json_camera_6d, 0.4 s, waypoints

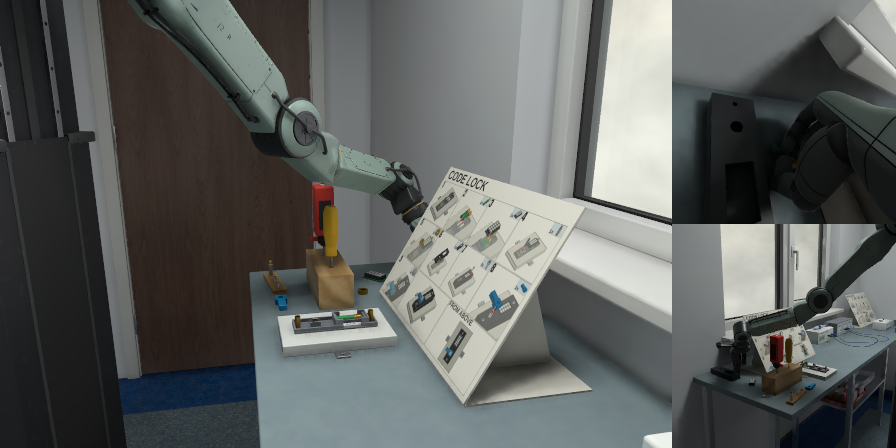R 254 134 1133, 3 98 22, 87 8 -48, 0, tips 22 42 127, 25 66 129, 8 51 81, -13 49 73. Base. Camera 398, -1 -97 -24
{"arm": {"position": [0.254, 0.134, 1.133], "rotation": [0.484, -0.208, 0.850, 0.874, 0.076, -0.479], "gripper": 0.000, "thumb": [0.022, 0.042, 0.127], "index": [0.025, 0.066, 0.129], "middle": [0.008, 0.051, 0.081], "ring": [-0.013, 0.049, 0.073]}, "base": [0.000, 0.000, 0.000]}

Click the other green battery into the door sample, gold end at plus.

{"arm": {"position": [0.250, 0.119, 1.132], "rotation": [0.476, -0.197, 0.857, 0.879, 0.079, -0.470], "gripper": 0.000, "thumb": [0.023, 0.047, 0.126], "index": [0.026, 0.061, 0.128], "middle": [0.008, 0.053, 0.077], "ring": [-0.013, 0.050, 0.068]}, "base": [0.000, 0.000, 0.000]}
